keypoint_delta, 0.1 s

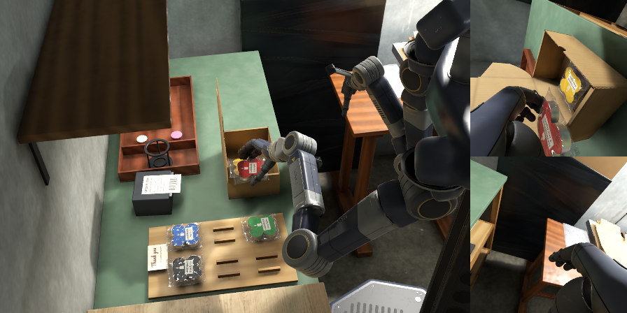R 307 1087 1396, -16 99 4, 17 -2 99, 96, tips 15 -12 123, 21 106 124, 4 106 125, -13 107 122, -28 104 102. L -1 1125 1134, -60 79 -8, 12 -1 -99, 85, tips 15 2 124, 20 -97 125, 4 -98 125, -13 -91 122, -28 -92 108. Base. Camera 1250, -3 69 73, 100 4 0

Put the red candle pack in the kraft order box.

R500500500500500500500500500 L493499552496500516501498487t500486501i501508502m500504500r500500500l500500500 B500500500
